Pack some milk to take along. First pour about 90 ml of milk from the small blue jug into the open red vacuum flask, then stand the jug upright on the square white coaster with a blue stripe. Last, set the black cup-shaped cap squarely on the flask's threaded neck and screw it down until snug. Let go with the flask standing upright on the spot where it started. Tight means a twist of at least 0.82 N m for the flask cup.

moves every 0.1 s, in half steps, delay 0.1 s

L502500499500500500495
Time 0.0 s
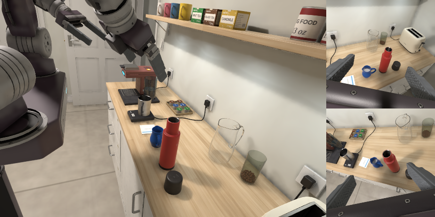C528 R491535375532573560575519436110e409465333 L436533451585550482477505403110e389464411

L503502505
L506506513498502501493
L515518524497504502500
L523530533498506504495
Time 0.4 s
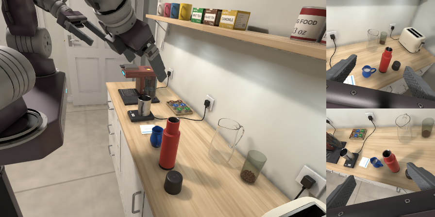C528 R491535375532573560575519436110e408465333 L437534452585550481476504403101e388464413

L531544542498508504500
L540558546497508502496
R503500501 L548572539497504502500
L553584528498502504496
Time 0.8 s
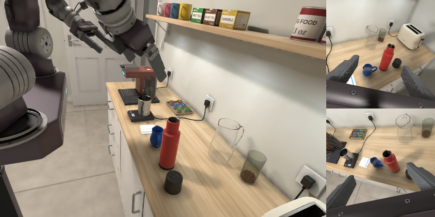C528 R490535375533573560575519436110e408465333 L444545461582551474470500405092e387465431

L553590517499500506500
L554592507
L552594501500496504500
L550596497500496504500
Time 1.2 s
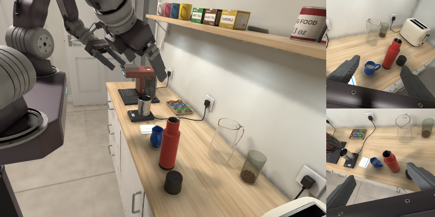C528 R491535375533573560575519436110e408465333 L456564464581552472468498405088e393471451

L550598497501496506500
L552598496501496506500
L551598495501494506500
L550596493503494505500
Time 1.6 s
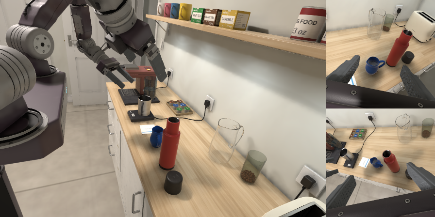C528 R491535375533573560575519436110e408465333 L467585463579555473470496405088e405484466

L548596489503494505500
L545598486504494507500
L544596484506492506500
L542594484506492506500
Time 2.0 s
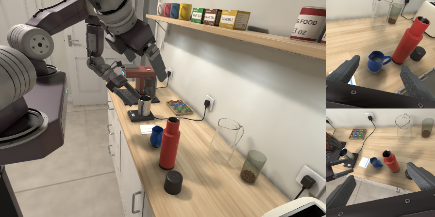C528 R491535376533573560575519436110e408465333 L477606461578558476473497404088e420500473

L535584485505494504500
L528570488505494504500
L521550492
L515532493504496502500
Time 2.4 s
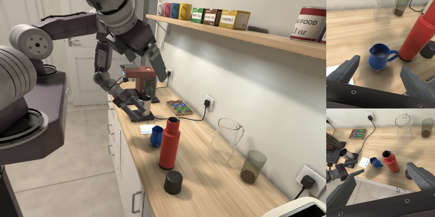C528 R491535375532573560575519436110e408465333 L484623458577561481477499403088e432516473

L507516496
hold
L499500498
hold
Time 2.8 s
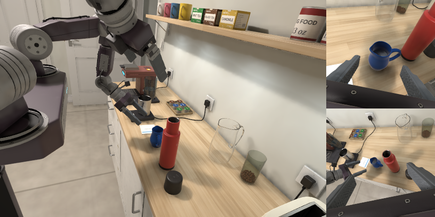C528 R491535375532573560575519436110e408465333 L486626457577562483478500402088e435520471

hold
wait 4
L503504498501500497500
L511512495
L522526494501500497500
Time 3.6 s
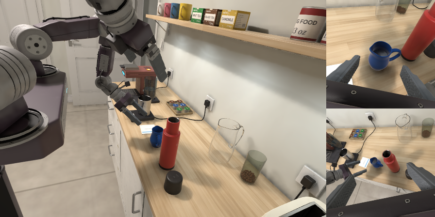C528 R491535375532573560575519436110e408465333 L486626457577561483478500402088e436521471

L532536492500500496500
L540546489500498496500
L545550489500498496500
L545548489500498496500
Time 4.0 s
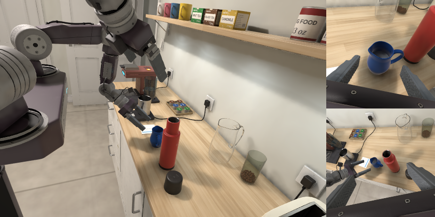C528 R491535375532573560575519436110e408465333 L493634455579559483478500402088e440530468

L541542491
L539534490
L537528491
L532524492
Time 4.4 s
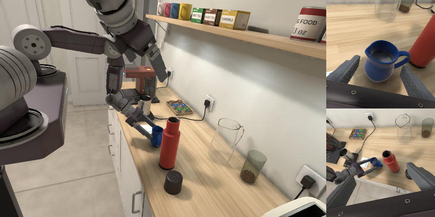C528 R491535375532573560575519436110e408465333 L502644453580558483479500402088e445541463

L527520495
L518512496
L510506496
L503502498
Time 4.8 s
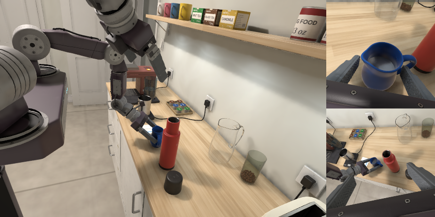C528 R491535375532573560575519436110e408465333 L509648452580558483479500402088e447546459

L502500499
hold
L499498498499500498467
hold
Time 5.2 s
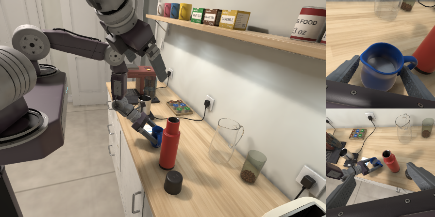C528 R491535375532573560575519436110e408465333 L509649452580558483479500402088e447546458

hold
hold
hold
hold
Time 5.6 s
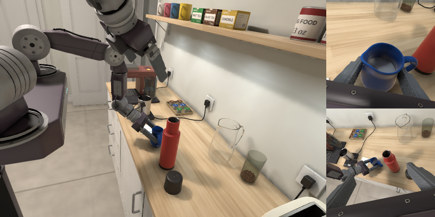C528 R491535375532573560575519436110e408465333 L509649452580557483479500402071e447547459

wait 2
L497492499
L497484499
L499466498502502499500
L495454496
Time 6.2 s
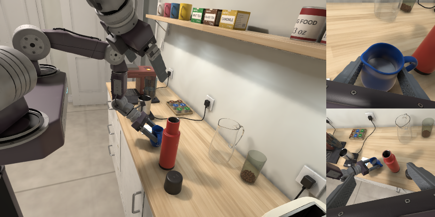C528 R491536376532573560575519436110e408465333 L509647452580557483479500402071e447545459

L488438488500506500500
L483426480499510498500
L479418470499514498500
L476416461499518498500
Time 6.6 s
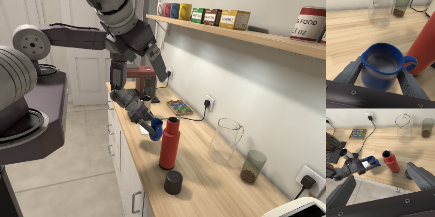C528 R491535375532573560575519436110e408465333 L506634449579558479474500403071e447533460

L474416450499522498500
L474416443497522499500
L475418438497524499500
L478420431499524498500
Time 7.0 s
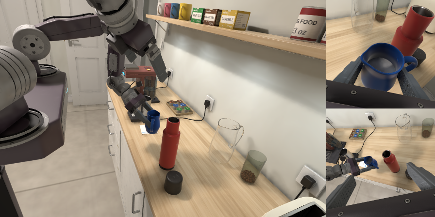C528 R491536376532573560575519436110e409465333 L501617439575558468461500408071e445516458

L483424426499524498500
L485430422497524499500
L489436417493522500500
L493440413490522499500
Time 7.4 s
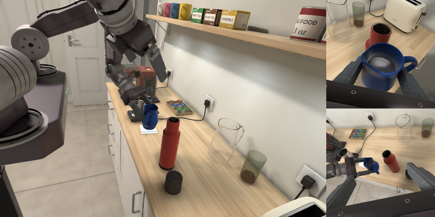C528 R491535375532573560575519436110e409465333 L497602424568558455446499416071e442501451

L500446408487522501500
L509454408482520504500
L522464411476518508500
L535474420475518509500
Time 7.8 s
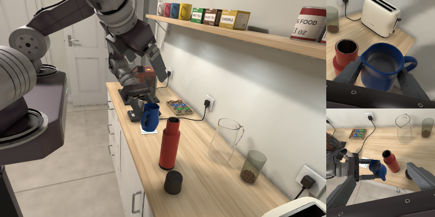C528 R491535375532573560575519436110e408465333 L498592405559554440434488425071e442494441

L540484435473514510500
L541492456471510511500
L537498477472506512500
L529500494472504512500
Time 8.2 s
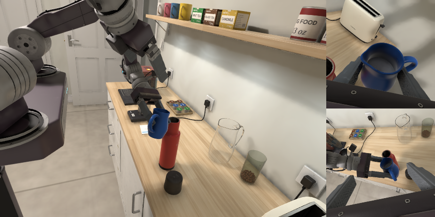C528 R491536375532573560575519436110e408465333 L507590392548545425429469437071e448500436

L520500509477502509500
L511500514481500507500
L504498514487498506500
L501498509493498504500
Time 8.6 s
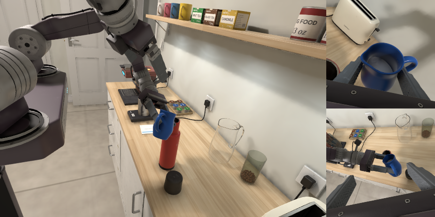C528 R491536375532573560575519436110e408465333 L511591394543537418431454444071e451510440

L500496504497500502500
hold
hold
hold
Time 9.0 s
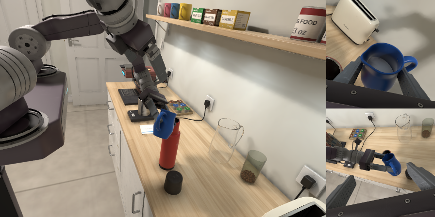C528 R491536375532573560575519436110e408465333 L512591394543536417432452444071e452512441

hold
hold
L496496500
hold
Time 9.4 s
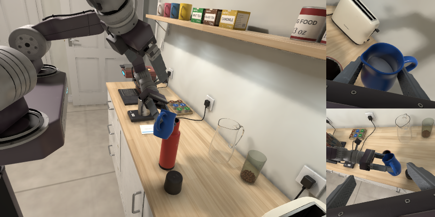C528 R491536375532573560575519436110e408465333 L512591394543536417432452444071e452512441

hold
hold
L497496499496500500500
L497494502494500501500
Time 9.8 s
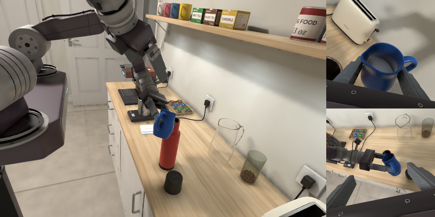C528 R491536375532573560575519436110e408465333 L512591394543535417432452445071e452512441

L499490506489498505500
L500486507486498508500
L501486506483500511500
L503484508480500510500
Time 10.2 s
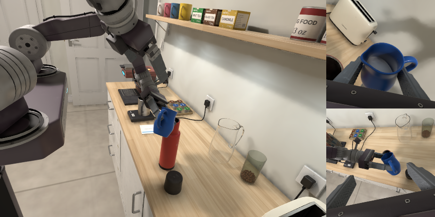C528 R491536375532573560575519436110e408465333 L512589396542531414435444448071e452514443

L503484508477498509500
L501486509477498509500
L500486507480500510500
L500488504482500509500
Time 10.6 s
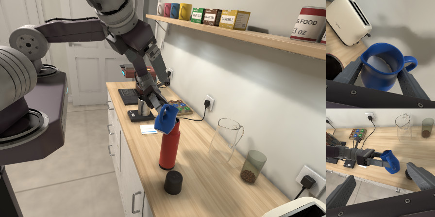C528 R491536375532573560575519436110e408465333 L513587397540520411440432458071e453519445

L499490503484500508500
R497498499 L498492501487500506500
L497494499489500505500
L497494499490500504500
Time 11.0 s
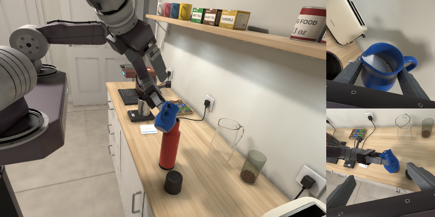C528 R491535375532573560575519436110e408465333 L513586398539513409444425465071e453524447

L498494501491500505500
L498494501491500505500
L497492499490498504500
L497492499490498504500
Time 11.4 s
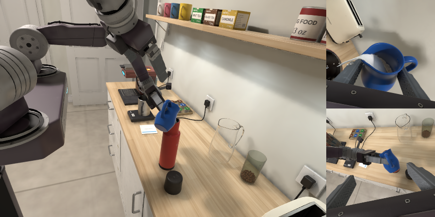C528 R491535375532573560575519436110e408465333 L513585398538508408447421470071e453527447

L497494499490500504500
L498494501490502504500
L498494501491500505500
L498494501491500505500
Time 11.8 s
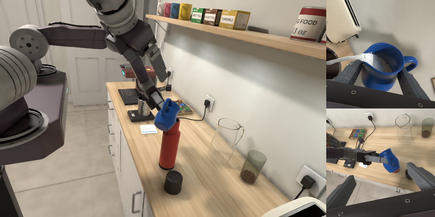C528 R491535375532573560575519436110e408465333 L514584398538504408449417476071e453529447

L497496499490500504500
L497496499490500504500
L498494501490500504500
L498494501491500505500
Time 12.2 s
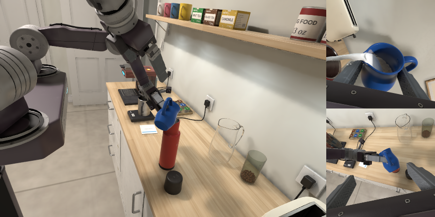C528 R491535375532573560575519436110e408465333 L514584398538499408452414481071e454532447

L498494501491498505500
L498492501490498504500
L498494501490500504500
L498494501490500504500
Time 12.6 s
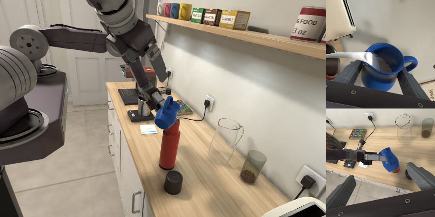C528 R491535375532573560575519436110e408465333 L514583399539494408455412486071e454534448

L498494501490500504500
L498492501492500503500
L498494501493500504500
L498494501493500504500
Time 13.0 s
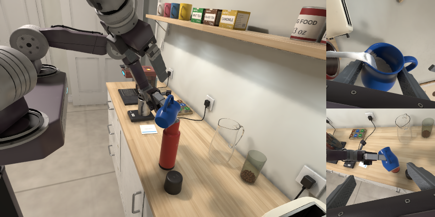C528 R491535375532573560575519436110e408465333 L514582399539490408458410492071e454537448

hold
L497494499496500500500
hold
hold
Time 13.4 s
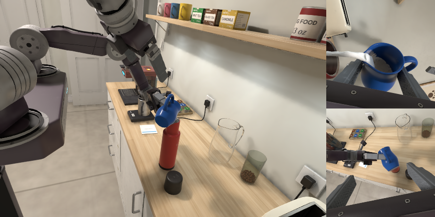C528 R491535375532573560575519436110e408465333 L514582399539488409459409495071e453538448

hold
hold
L497500499503500498500
L496502498508500497500
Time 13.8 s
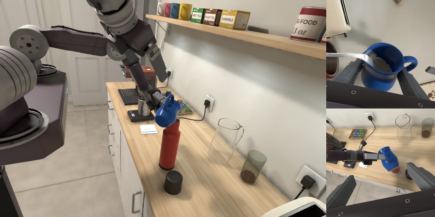C528 R491535375532573560575519436110e408465333 L514582399539488409459409495071e454538448

L495502496515500493500
L495504496520500490500
L494508494525502487500
L494508494528502485500
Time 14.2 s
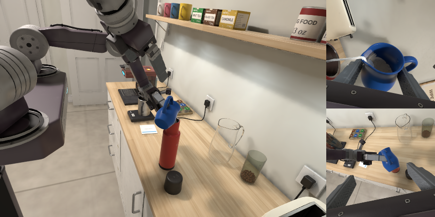C528 R491535375532573560575519436110e408465333 L514583399539497408454413484071e454534448

L497508495530500484500
L497508495530500484500
L494508494530500484500
L494508494530500484500
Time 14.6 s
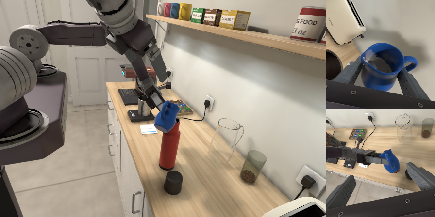C528 R491535375532573560575519436110e408465333 L513586398539513409444425465071e453526447

L493508493527500486500
L493508493523502488500
L494506494516502492500
L494502494510500494500
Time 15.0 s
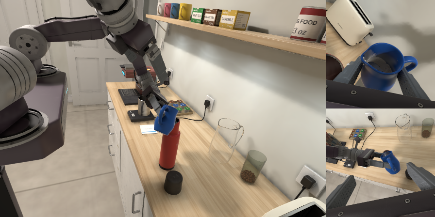C528 R491535375532573560575519436110e409465333 L512588396541526412437439452071e452517444

L495500496
hold
hold
hold
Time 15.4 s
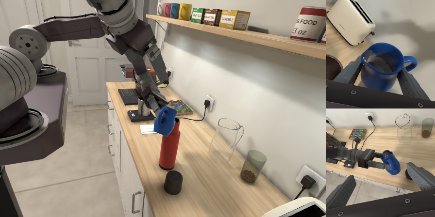C528 R491535375532573560575519436110e409465333 L512589396542528413436441450071e452516444

L495496496503500498500
L492498491508500497500
L489498483513502494500
L483498476515504491500
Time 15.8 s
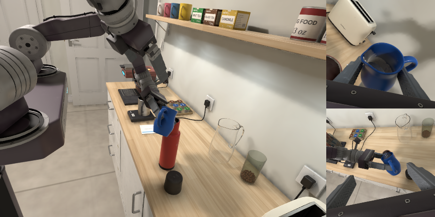C528 R491535375532573560575519436110e409465333 L511589395542531415435444448071e452514443

L473500475519508488500
L463504478522514486500
L454506486519526486500
L447510495517534485500
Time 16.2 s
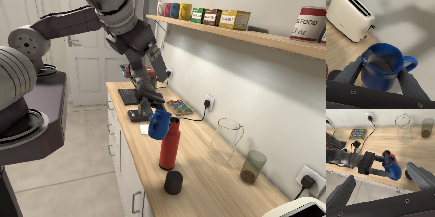C528 R491535375532573560575519436110e409465333 L506590390539540417426459446071e451507439

L441514508513540487500
L433518518510546489500
L431520526510550489500
L432520530510552489500
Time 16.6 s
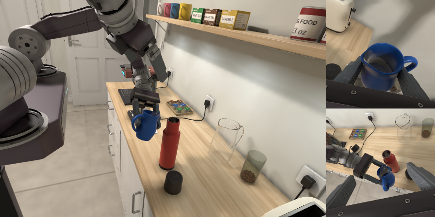C528 R491535375532573560575519436110e409465333 L493594392516545412410471468071e450508441

L434518534507552489500
L436518537507550489500
L440516537504550488500
L445514536504552488500
